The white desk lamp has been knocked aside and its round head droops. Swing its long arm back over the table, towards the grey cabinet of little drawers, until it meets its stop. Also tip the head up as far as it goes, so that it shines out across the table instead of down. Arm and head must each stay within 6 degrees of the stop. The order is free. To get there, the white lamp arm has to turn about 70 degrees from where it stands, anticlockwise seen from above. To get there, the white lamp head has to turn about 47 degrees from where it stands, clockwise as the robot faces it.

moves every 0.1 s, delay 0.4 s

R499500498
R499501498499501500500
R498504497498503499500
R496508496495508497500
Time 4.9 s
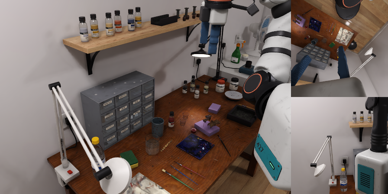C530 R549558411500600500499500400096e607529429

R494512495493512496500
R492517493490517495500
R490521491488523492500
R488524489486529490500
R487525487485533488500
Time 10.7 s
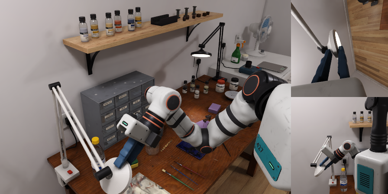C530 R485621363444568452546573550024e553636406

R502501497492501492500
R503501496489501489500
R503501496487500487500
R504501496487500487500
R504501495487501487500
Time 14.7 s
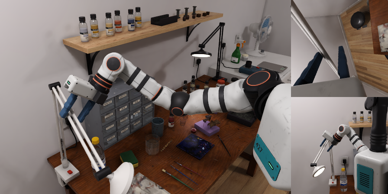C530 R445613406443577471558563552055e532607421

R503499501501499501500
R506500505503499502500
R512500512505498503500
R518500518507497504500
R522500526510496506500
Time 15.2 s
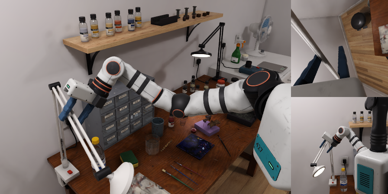C530 R445614405442577471558563552055e532608420

R524499533513495506500
R525498540516494506500
R523498545519493507500
R520497547521492506500
R516496547521492504500
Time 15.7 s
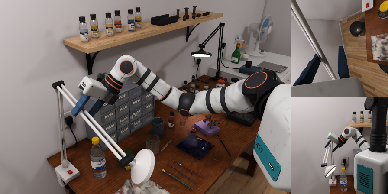C530 R453614415437574478549560564057e540612428

R511495546522492503500
R508494544523491502500
R505493541523490501500
R502492539522490501500
R500492537522491500500
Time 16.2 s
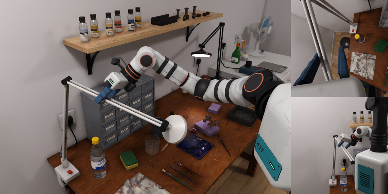C530 R464611439430571495531537588056e558607446

R498492535522491499500
R496491534522491499500
R494491533521491498500
R493492529520492497500
R493493524517493497500
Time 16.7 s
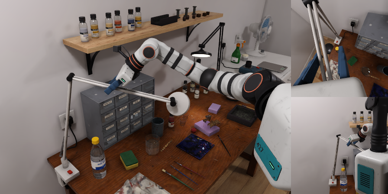C530 R466607461428569511511497599056e565599452

R494494519514495498500
R495495515511497498500
R496496513508498498500
R496497510506497499500
R496498508504497500500
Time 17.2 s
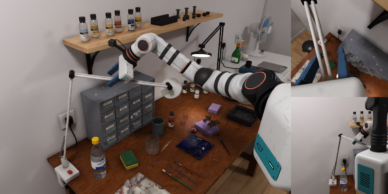C530 R463603478429567523494462592056e559597450

R497498507503499500500
R498499507502500500500
hold
R499500506
R499500506501501501506
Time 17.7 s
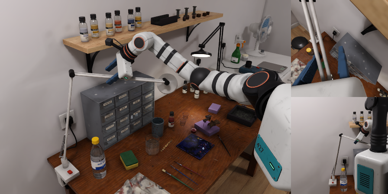C530 R461601483430566527487451586059e555596449

hold
R499499505501500500511
R502499502
R506497492500500501515
R515487483500501501500
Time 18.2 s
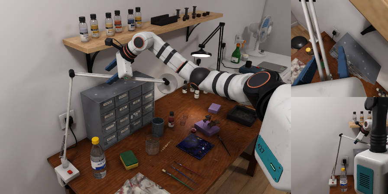C530 R461601483430566527487451586059e554596448

R522479478499501501511
R527471477499501501500
R528466480498501500500
R523467483498501500500
R518472485
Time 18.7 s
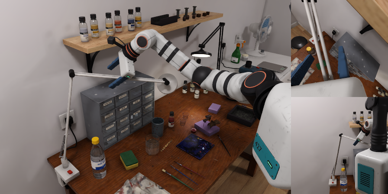C530 R465598481430565528488450586090e558596450

R512480488499501500500
R507487492
R503493496
hold
hold
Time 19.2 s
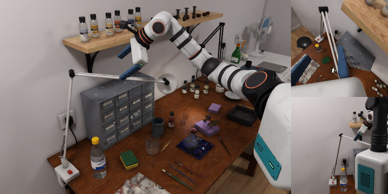C530 R477582471430565528490452587096e566589455

hold
hold
hold
hold
hold
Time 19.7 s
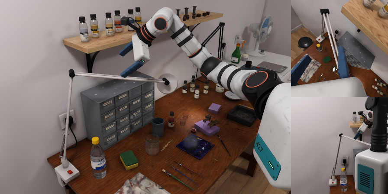C530 R478580470430566528491453588096e565588455

hold
hold
hold
hold
hold
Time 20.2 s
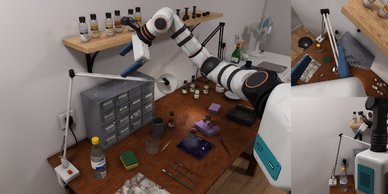C530 R478580470430566528491453588096e565588455

done
